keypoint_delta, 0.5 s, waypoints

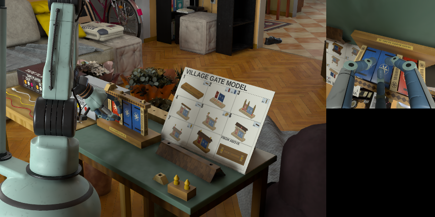R -193 708 1649, 64 73 24, -31 -4 95, 24, tips 0 -20 146, 17 10 146, -17 10 146. Base. Camera 812, 0 38 92, 100 1 0

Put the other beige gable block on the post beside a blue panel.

R507535502505492509505495499t500500500i500500500m500500500 B500500500
